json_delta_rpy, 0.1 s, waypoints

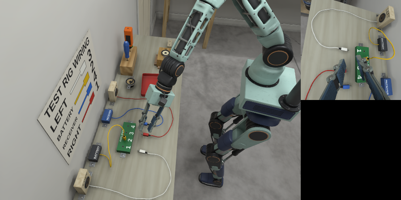R 465 379 120, 20 48 -85, 82 39 42, 32. Camera 310 846 902, 18 -60 -78, -95 -31 2

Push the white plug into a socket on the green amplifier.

{"arm": {"position": {"x": -16.8, "y": 15.6, "z": -3.1}, "rotation": {"roll": -12.8, "pitch": -7.5, "yaw": 13.2}}}
